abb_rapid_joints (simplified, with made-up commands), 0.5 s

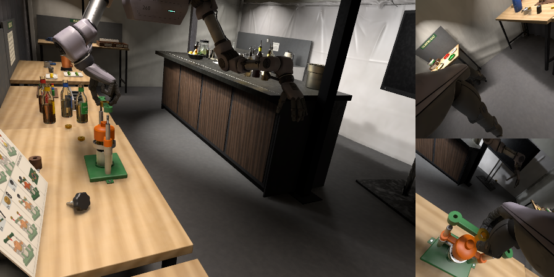R joints 19 25 94 64 -106 -75, 467 -313 260, 0 0 -100, 1 100 0, 24, tips 16 29 124, 22 68 125, 5 67 124, -12 43 55, -28 40 51. L joints 21 21 79 22 -64 -4, 592 424 231, 0 0 -100, -100 0 0, 96, tips 15 12 123, 26 -105 124, 5 -106 125, -16 -106 122, -40 -102 103. Torso joints 664. Base. Camera 1541 -477 548, -82 46 -35, 45 89 11
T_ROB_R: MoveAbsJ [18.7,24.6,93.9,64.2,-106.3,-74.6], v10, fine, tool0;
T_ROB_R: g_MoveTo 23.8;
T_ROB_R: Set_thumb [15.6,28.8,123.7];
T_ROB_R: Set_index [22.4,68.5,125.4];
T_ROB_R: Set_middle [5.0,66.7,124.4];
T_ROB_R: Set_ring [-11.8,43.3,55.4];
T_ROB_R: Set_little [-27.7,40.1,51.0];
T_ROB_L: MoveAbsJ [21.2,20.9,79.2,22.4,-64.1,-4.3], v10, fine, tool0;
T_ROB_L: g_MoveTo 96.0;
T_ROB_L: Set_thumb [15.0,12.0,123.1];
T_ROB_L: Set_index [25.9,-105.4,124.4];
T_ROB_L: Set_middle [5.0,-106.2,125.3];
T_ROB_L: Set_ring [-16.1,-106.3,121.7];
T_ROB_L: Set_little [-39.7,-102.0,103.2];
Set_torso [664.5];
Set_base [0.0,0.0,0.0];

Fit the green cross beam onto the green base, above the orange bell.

T_ROB_R: MoveAbsJ [19.9,24.2,91.3,63.8,-107.3,-75.7], v30, fine, tool0;
T_ROB_R: g_MoveTo 9.2;
T_ROB_R: Set_thumb [18.4,51.7,115.6];
T_ROB_R: Set_index [21.4,53.8,121.4];
T_ROB_R: Set_middle [5.0,56.4,120.5];
T_ROB_R: Set_ring [-11.6,42.7,55.7];
T_ROB_R: Set_little [-27.5,40.0,51.1];
T_ROB_L: MoveAbsJ [21.3,20.9,79.1,22.4,-64.1,-4.3], v10, fine, tool0;
